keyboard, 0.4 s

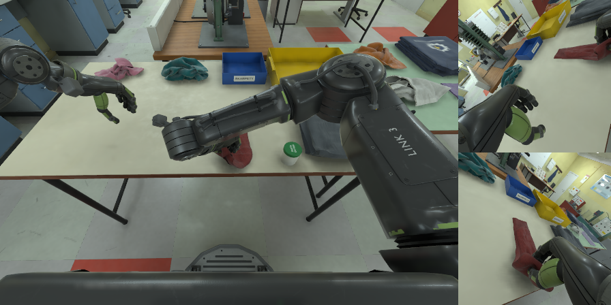R -24 438 331, 7 99 12, 57 -14 81, 4, tips 16 40 122, 21 60 125, 4 59 125, -13 54 121, -28 56 109. L -311 362 401, -1 100 0, -53 0 -85, 40, tips 15 -20 124, 21 -74 125, 4 -74 125, -13 -75 122, -27 -77 109. Base. Head 0 54. Camera 514, 0 81 59, 100 0 0

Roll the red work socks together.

R> d5 f3 w5 k3 q1 j2 x4
